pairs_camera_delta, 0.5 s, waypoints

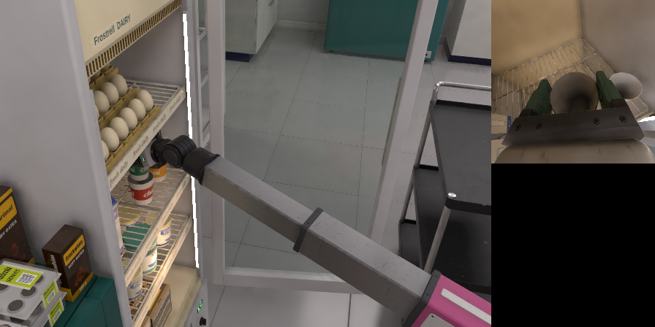R -319 -36 1396, -79 -2 61, 55 -45 70, 71. Camera 1821, 2 -83 -56

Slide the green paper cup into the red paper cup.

position x=-1 y=+40 z=+27 grip=-2
